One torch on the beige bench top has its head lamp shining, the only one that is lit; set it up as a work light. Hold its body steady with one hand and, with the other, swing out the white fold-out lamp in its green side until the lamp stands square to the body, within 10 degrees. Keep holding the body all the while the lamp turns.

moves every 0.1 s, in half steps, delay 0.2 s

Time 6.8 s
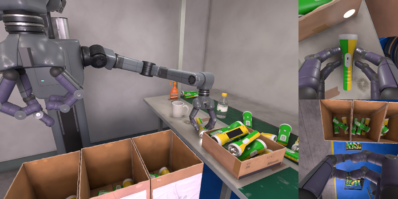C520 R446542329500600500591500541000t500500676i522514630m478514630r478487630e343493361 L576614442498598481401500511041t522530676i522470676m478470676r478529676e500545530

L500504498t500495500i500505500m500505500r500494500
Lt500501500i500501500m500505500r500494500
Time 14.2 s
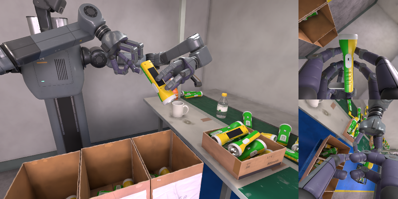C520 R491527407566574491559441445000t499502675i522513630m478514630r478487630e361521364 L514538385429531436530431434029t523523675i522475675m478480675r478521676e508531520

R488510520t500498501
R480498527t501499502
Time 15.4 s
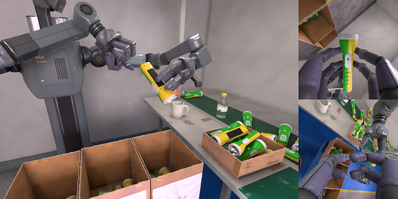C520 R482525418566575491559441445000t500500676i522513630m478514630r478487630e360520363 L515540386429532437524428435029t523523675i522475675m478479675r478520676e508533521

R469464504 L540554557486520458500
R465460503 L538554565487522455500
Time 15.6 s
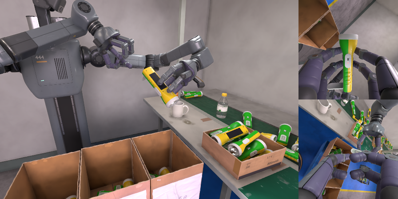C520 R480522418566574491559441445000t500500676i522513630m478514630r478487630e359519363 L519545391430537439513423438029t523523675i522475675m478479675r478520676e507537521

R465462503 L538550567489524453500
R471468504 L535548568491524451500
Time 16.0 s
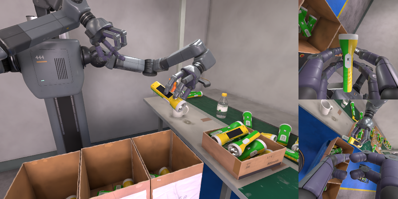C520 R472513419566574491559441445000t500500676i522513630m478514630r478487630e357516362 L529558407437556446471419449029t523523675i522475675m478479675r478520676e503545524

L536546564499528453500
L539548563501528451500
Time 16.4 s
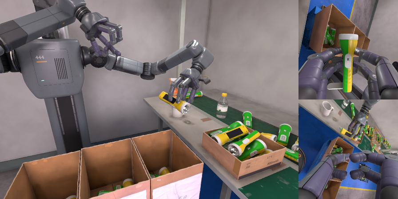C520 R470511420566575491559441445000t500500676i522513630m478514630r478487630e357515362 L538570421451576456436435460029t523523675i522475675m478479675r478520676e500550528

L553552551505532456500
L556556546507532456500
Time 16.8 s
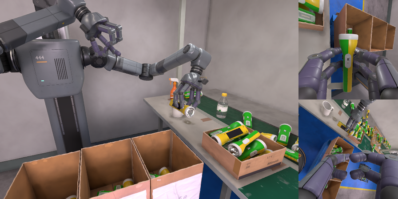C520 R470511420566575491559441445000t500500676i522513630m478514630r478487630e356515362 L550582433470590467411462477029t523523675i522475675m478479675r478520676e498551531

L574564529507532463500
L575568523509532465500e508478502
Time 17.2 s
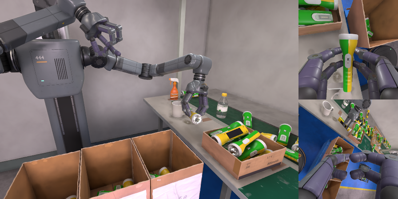C520 R470511420566575491559441445000t500500676i522513630m478514630r478487630e356515362 L566597440488597477401488499029t523523675i522475675m478479675r478520676e499548531

L540568506503514484500e507490495
L518556502502504492500
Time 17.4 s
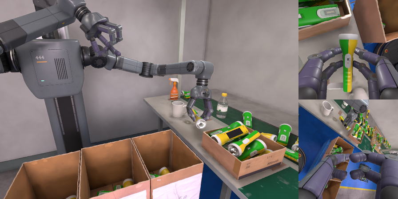C520 R470511419566575491559441445000t500500676i522513630m478514630r478487630e356515362 L574605442495598481400497509029t523523675i522475675m478479675r478520676e500546530

L506538501
L500522500
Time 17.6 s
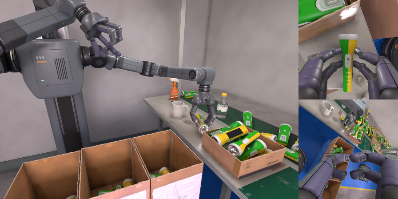C520 R470511419566575491559441445000t500500676i522513630m478514630r478487630e356515362 L576610442497598482401499511029t523523675i522475675m478479675r478520676e500545530

L498510500
hold
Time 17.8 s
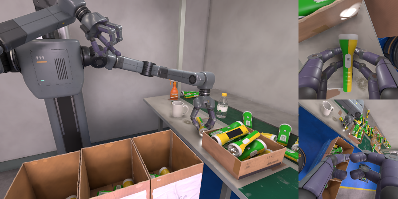C520 R470511420566575491559441445000t500500676i522513630m478514630r478487630e356515362 L576615442498598482401500511029t523523675i522475675m478479675r478520676e500546530

hold
Lt500488496i500518494m500516495r500483494
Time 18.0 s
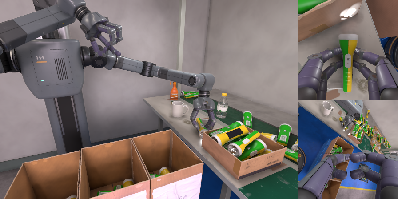C520 R470511420566575491559441445000t500500676i522513630m478514630r478487630e356515362 L576615442498598482401500511029t523523675i522475675m478479675r478520676e500546530

L500498500t500501500i500501500m500501500r500499500
L500496500t500502500i500499500m500499500r500501500
L500496500t500502500i500497500m500498500r500503500
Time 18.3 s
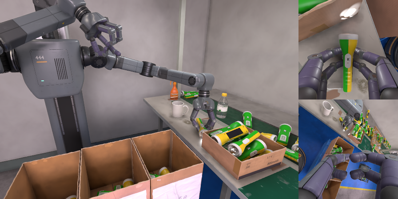C520 R470511420566575491559441445000t500500676i522513630m478514630r478487630e356515362 L576615442498598482401500511031t522524676i522475676m478478676r478521676e500546530

L500492500t500503500i500497500m500497500r500503500
L500486502t500507500i500492500m500491500r500511500
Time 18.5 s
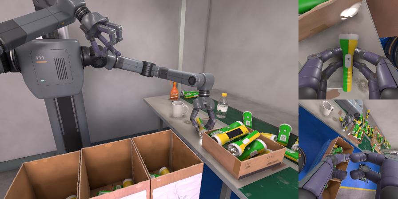C520 R470511420566575491559441445000t500500676i522513630m478514630r478487630e356515362 L576614442498598482401500511034t522526676i522473676m478476676r478522676e500546530

L499472504t500516500i500485500m500483500r500519500
L499460506t500517500i500484500m500481500r500520499
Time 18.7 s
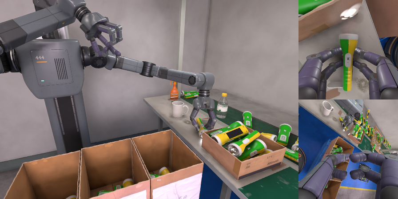C520 R470511419566575491559441445000t500500676i522513630m478514630r478487630e356515362 L576613442498598482401500511039t522529676i522471676m478474676r478525676e500546530

L500442510t500512500
L501428515
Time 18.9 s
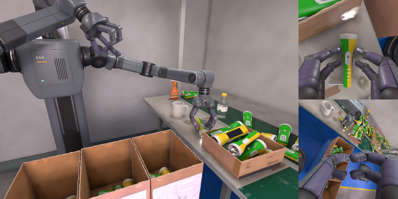C520 R470511419566575491559441445000t500500676i522513630m478514630r478487630e356515362 L576607443498598481401500511065t522542676i522459676m478460676r478541676e500546531

L501420515r500503500e502492502
L501418515e504488501
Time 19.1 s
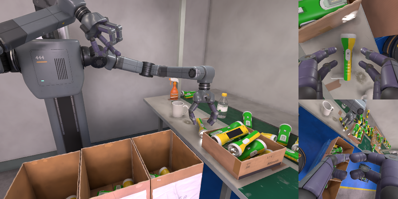C520 R470511419566575491559441445000t500500676i522513630m478514630r478487630e356515362 L576601444498598481401500511070t522545676i522456676m478456676r478544676e499547531

L501422515m500499500e504488499
L502430513
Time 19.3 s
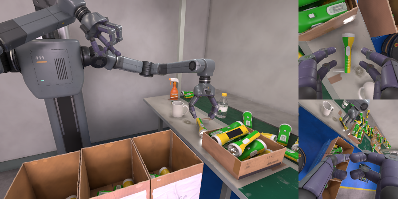C520 R470511420566575491559441445000t500500676i522513630m478514630r478487630e356515362 L577592446498598481401500511071t522545676i522455676m478455676r478545676e500546531

L502446511
L501462506
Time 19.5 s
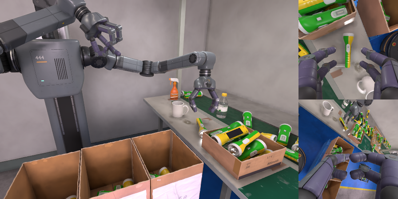C520 R470511420566575491559441445000t500500676i522513630m478514630r478487630e356515362 L577583448498598481401500511071t522545676i522455676m478455676r478545676e500545531

L500478502
hold
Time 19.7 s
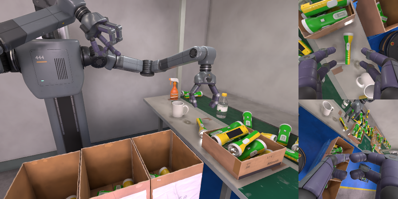C520 R470511420566575491559441445000t500500676i522513630m478514630r478487630e356515362 L577580448498598481401500511071t522545676i522455676m478455676r478545676e500544531

L500500500
hold
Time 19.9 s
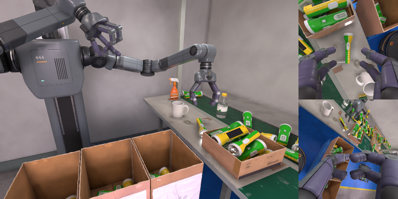C520 R470511420566575491559441445000t500500676i522513630m478514630r478487630e356515362 L577579448498598482401500511071t522545676i522455676m478455676r478545676e501544531

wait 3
L500500502
hold
hold
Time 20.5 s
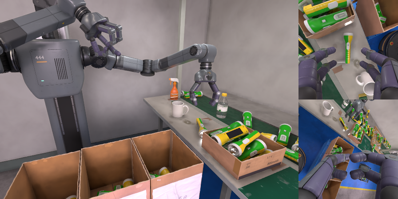C520 R470511420566575491559441445000t500500676i522513630m478514630r478487630e356515362 L577579449498598482401500511071t522545676i522455676m478455676r478545676e501544531

hold
hold
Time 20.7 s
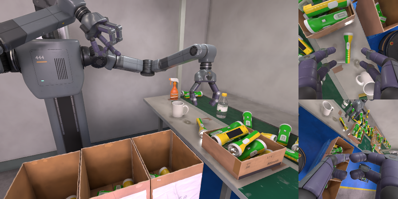C520 R470511420566575491559441445000t500500676i522513630m478514630r478487630e356515362 L577579449498598482401500511071t522545676i522455676m478455676r478545676e501544531

hold
hold
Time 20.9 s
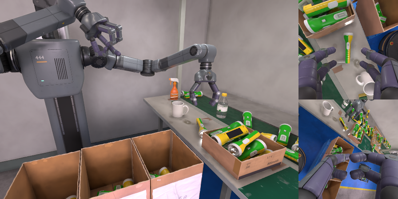C520 R470511420566575491559441445000t500500676i522513630m478514630r478487630e356515362 L577579449498598482401500511071t522545676i522455676m478455676r478545676e501544531

hold
hold
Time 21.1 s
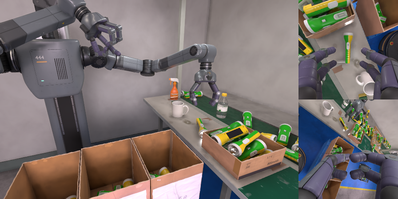C520 R470511420566575491559441445000t500500676i522513630m478514630r478487630e356515362 L577579449498598482401500511071t522545676i522455676m478455676r478545676e501544531

hold
hold
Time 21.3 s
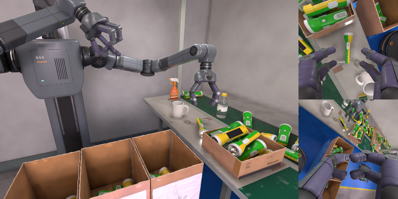C520 R470511420566575491559441445000t500500676i522513630m478514630r478487630e356515362 L577579449498598482401500511071t522545676i522455676m478455676r478545676e501544531

done
